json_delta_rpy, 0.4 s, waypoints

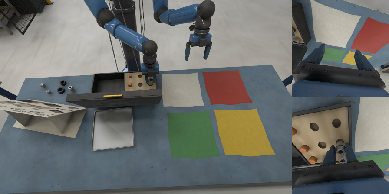R 497 145 114, 14 0 -99, 0 100 0, 32. L 445 405 224, 34 0 -94, 0 100 0, 94. Base. Camera 958 106 788, -46 0 -89, 8 100 -4

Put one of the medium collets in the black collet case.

{"right": {"position": {"x": 0.0, "y": 0.0, "z": -10.0}, "rotation": {"roll": 0.3, "pitch": 0.2, "yaw": 0.2}, "grip": 0.00}, "left": {"position": {"x": -0.6, "y": -0.9, "z": -0.2}}, "base": {"forward": 0.4, "left": 0.1, "turn_left": 0.0}}
